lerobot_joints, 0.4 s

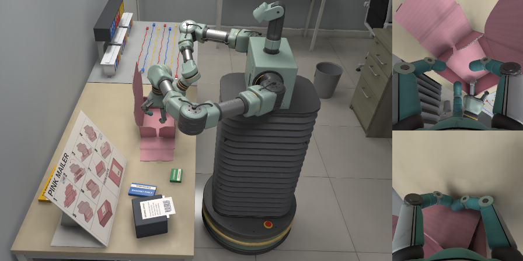R joints 91 27 -113 125 -164 96 121, 490 -99 3, 53 -1 -85, -63 66 -41, 12, tips 0 -17 129, -1 -4 126, -17 12 131. L joints 95 39 -87 106 -118 103 31, 499 141 127, 7 -15 -99, 99 -6 8, 47, tips 0 32 132, 27 -16 132, -27 -16 133. Torso joints 285. Base. Camera 340 1412 1105, -1 -77 -64, -100 -2 3
{"right_j1.pos": 90.9, "right_j2.pos": 26.6, "right_j3.pos": -113.4, "right_j4.pos": 125.2, "right_j5.pos": -164.1, "right_j6.pos": 96.1, "right_j7.pos": 121.1, "right_grip.pos": 8, "right_thumb_x.pos": 0.0, "right_thumb_y.pos": -17.4, "right_thumb_z.pos": 129.2, "right_index_x.pos": -1.4, "right_index_y.pos": -3.6, "right_index_z.pos": 125.9, "right_middle_x.pos": -16.8, "right_middle_y.pos": 12.0, "right_middle_z.pos": 130.5, "left_j1.pos": 94.8, "left_j2.pos": 38.6, "left_j3.pos": -87.0, "left_j4.pos": 105.8, "left_j5.pos": -117.6, "left_j6.pos": 102.7, "left_j7.pos": 31.4, "left_grip.pos": 33, "left_thumb_x.pos": 0.0, "left_thumb_y.pos": 31.7, "left_thumb_z.pos": 132.3, "left_index_x.pos": 27.3, "left_index_y.pos": -15.9, "left_index_z.pos": 132.5, "left_middle_x.pos": -27.5, "left_middle_y.pos": -15.8, "left_middle_z.pos": 132.6, "t1.pos": 285.0, "forward.pos": 0.0, "left.pos": 0.0, "turn_left.pos": 0.0}

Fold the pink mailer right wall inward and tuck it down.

{"right_j1.pos": 90.9, "right_j2.pos": 26.5, "right_j3.pos": -113.5, "right_j4.pos": 124.9, "right_j5.pos": -164.0, "right_j6.pos": 96.1, "right_j7.pos": 120.9, "right_grip.pos": 41, "right_thumb_x.pos": 0.0, "right_thumb_y.pos": -34.1, "right_thumb_z.pos": 134.1, "right_index_x.pos": 37.7, "right_index_y.pos": 25.0, "right_index_z.pos": 132.6, "right_middle_x.pos": -29.7, "right_middle_y.pos": 16.2, "right_middle_z.pos": 132.4, "left_j1.pos": 91.2, "left_j2.pos": 54.7, "left_j3.pos": -91.3, "left_j4.pos": 106.5, "left_j5.pos": -113.1, "left_j6.pos": 96.5, "left_j7.pos": -2.1, "left_grip.pos": 33, "left_thumb_x.pos": 0.0, "left_thumb_y.pos": 31.1, "left_thumb_z.pos": 132.5, "left_index_x.pos": 27.6, "left_index_y.pos": -16.0, "left_index_z.pos": 132.3, "left_middle_x.pos": -27.6, "left_middle_y.pos": -16.5, "left_middle_z.pos": 133.0, "t1.pos": 284.8, "forward.pos": 0.0, "left.pos": 0.0, "turn_left.pos": 0.0}
